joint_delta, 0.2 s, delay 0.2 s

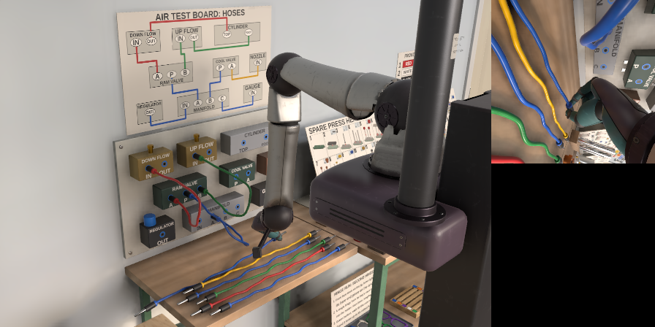R joints 8 88 5 95 31 -61 -63, 523 -134 887, 8 -71 -70, 99 11 0, 2, tips 15 36 124, 16 60 125, 7 45 62, -10 42 55, -22 42 51. Torso joints 962. Base. Camera -405 790 1604, 71 -61 -35, -66 -75 0

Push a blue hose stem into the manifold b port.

R501496499508490497508499t502517494i502483493m500500500r500500500l501500501 B500500500
